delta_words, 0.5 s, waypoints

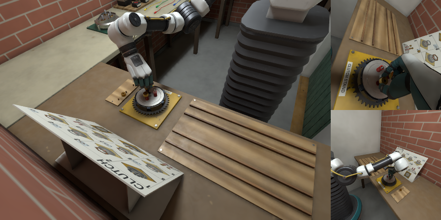R -105 470 533, 1 100 1, 58 0 -82, 5, tips 15 31 124, 19 59 125, 6 43 70, -10 40 62, -21 39 56. Base. Camera 558, -4 76 65, 100 6 0

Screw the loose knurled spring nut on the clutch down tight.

R right 1 up 1 cw 57 close 5t502516495i499486495m500500495r500501496l500501496 B500500500
